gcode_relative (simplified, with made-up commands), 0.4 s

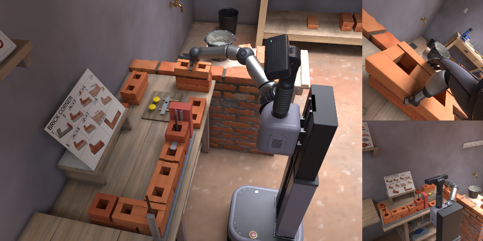R 558 -553 162, 20 0 -98, 1 -100 0, 81, tips 14 -11 102, 17 100 96, 3 99 99, -11 100 95. Base. Camera 182 989 1344, 20 -66 -72, -97 -23 -7

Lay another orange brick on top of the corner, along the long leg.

G91 G1 X0.7 Y25.9 Z86.8 A0.2 B0.0 C3.1 S80.6
M100 (thumb) -1.1 0.0 -0.6
M100 (index) 1.1 1.1 0.8
M100 (ring) 0.3 -0.9 0.6
